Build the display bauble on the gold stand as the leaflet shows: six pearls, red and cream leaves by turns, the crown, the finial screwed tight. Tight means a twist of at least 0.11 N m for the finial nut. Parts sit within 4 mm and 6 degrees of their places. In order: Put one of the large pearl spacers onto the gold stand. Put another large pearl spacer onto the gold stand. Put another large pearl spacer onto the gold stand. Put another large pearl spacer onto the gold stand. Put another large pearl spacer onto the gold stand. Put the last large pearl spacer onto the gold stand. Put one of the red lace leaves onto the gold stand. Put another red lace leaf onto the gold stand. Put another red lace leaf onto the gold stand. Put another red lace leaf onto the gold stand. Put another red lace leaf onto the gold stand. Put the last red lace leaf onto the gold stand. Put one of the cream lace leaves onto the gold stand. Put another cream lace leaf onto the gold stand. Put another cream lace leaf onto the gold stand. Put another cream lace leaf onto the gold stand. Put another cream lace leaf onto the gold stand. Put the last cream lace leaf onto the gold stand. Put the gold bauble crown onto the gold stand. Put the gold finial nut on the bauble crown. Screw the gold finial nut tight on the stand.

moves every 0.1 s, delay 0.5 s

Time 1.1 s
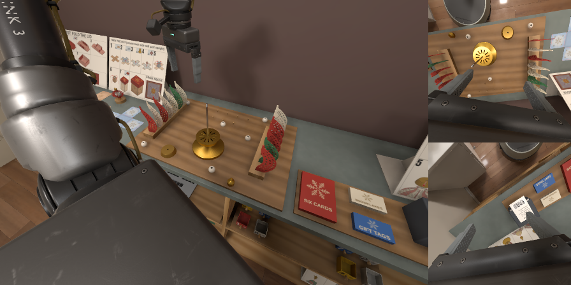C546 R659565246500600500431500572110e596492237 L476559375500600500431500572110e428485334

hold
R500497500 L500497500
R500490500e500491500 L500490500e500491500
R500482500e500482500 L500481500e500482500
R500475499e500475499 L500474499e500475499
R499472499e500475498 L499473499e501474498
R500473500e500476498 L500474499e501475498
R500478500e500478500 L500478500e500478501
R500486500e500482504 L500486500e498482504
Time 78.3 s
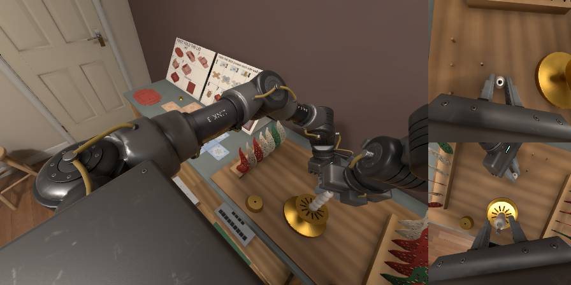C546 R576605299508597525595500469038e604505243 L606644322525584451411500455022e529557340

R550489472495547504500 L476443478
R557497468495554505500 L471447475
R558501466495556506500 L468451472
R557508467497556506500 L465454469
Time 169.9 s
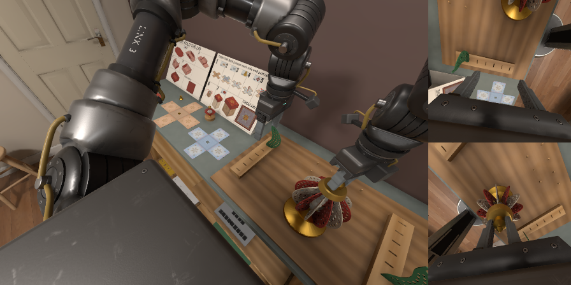C546 R576594299500600500598500519024e604508245 L542591345500600500425500433082e483502353

R500501500500559500500
R500501500500559500500e501500500
R500501500500560500500
R500501500500559500500e498498500
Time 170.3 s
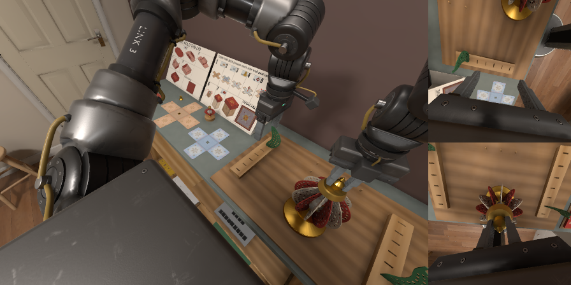C546 R576594299500600500582500442024e603508245 L542592345500600500425500433082e483503353

R500501500500560500500e499500500
R500501500500560500500
R500501500500560500500e499500501
R500501500500559500500
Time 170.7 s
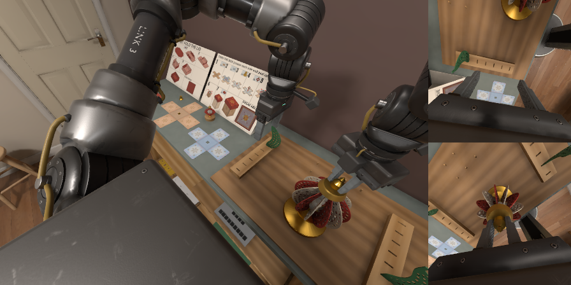C546 R576594298500600500514500401024e604508245 L542592345500600500425500433082e483503353

R500501500500559500500e498498500
R500501500500559500500e499500501
R500502500500560500500
R500502500500548500500
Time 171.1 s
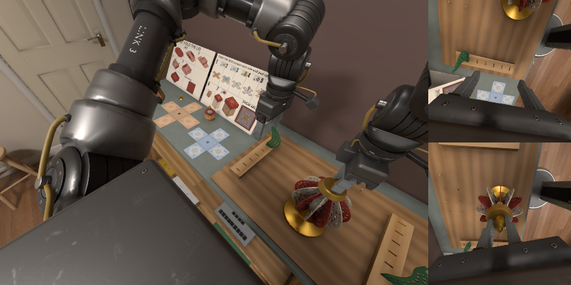C546 R576594299500600500438500422024e604508245 L542592345500600500425500433082e483502353

R500502500500526500500
hold
hold
hold
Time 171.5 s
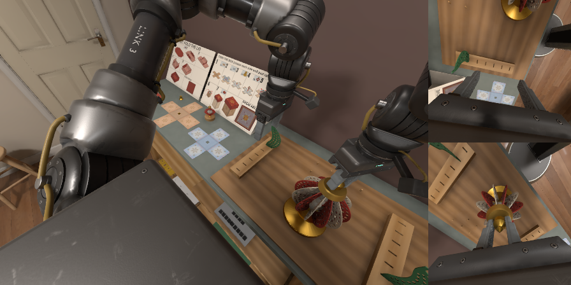C546 R576594299500600500400500491024e604507245 L541592345500600500425500433082e483502353

R500501500500500500510
hold
R500501500
hold
